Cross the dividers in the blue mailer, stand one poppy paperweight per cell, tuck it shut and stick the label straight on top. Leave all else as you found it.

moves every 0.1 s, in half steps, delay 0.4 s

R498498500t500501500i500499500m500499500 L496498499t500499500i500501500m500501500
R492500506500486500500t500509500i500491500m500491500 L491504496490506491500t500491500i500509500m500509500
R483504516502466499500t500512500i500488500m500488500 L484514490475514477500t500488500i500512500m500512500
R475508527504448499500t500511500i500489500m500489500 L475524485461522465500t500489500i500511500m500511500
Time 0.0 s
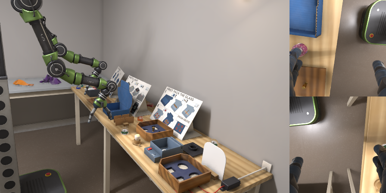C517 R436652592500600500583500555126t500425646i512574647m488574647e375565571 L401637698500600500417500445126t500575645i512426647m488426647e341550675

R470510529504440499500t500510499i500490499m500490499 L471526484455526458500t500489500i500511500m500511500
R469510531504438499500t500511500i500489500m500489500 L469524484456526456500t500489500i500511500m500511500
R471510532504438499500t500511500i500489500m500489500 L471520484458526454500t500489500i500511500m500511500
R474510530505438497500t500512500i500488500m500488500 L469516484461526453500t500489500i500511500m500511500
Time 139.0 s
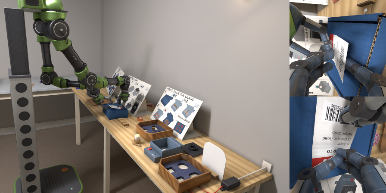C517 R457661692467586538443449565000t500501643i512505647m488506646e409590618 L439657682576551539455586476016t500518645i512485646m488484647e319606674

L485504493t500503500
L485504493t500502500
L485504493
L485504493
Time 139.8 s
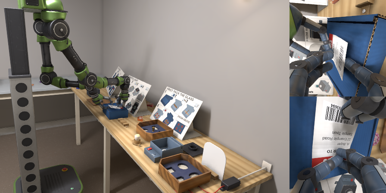C517 R457661692466586538443449565000t500501643i512505647m488506646e409590618 L438657681577551539455586476017t500518646i512484646m488484647e318606674

L483502494
L483502494
hold
L487502494
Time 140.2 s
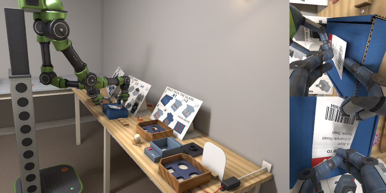C517 R457661692466586538443449565000t500501643i512505647m488506646e409590618 L437657681577551539455586476017t500518646i512484646m488484647e317606674

hold
hold
hold
Lt500501500
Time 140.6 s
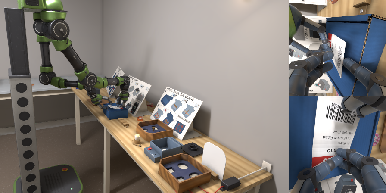C517 R457661692466586538443449565000t500501643i512506647m488506646e409590618 L436657680577551539455586476017t500518646i512484646m488484647e316606674

hold
hold
L500502500t500501501
L502502501
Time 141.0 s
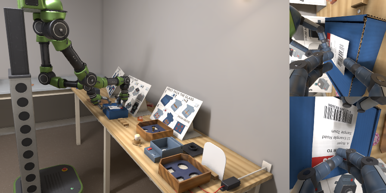C517 R457661692467586538443450565000t500501643i512506647m488506646e409590618 L435657680576551539455586476018t500519645i512484646m488484647e315606674

Lt500501501
Lt500501501
hold
hold
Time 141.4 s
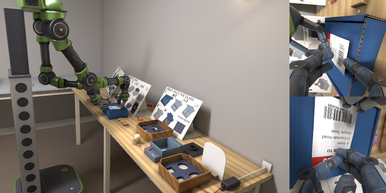C517 R457661692467586538443450565000t500501643i512506647m488506646e409590618 L435658680576551539454586476017t500518645i512484646m488484647e315606674

L485494493
L471486487
L454480486t500500499
R495512497 L444476492t500499499
